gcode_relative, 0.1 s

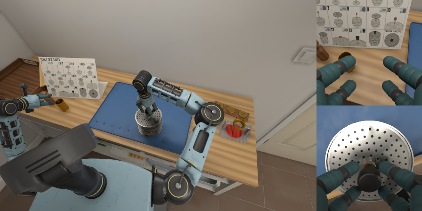R 448 -92 222, 0 0 -100, -63 -78 0, 23, tips 19 -20 131, 19 20 131, -19 20 131, -19 -20 131. L 481 470 271, 76 0 -64, 0 -100 0, 34, tips 19 25 131, 19 -25 131, -19 -26 131, -19 26 131. Base. Camera -13 -201 892, 60 6 -80, 6 -100 -4

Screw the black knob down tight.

T1 G91 G1 X-0.5 Y-0.7 Z0.2 A0.4 B-0.1 C0.2 S23.6
T2 G91 G1 X0.0 Y0.0 Z0.0 A0.0 B0.0 C0.0 S34.1
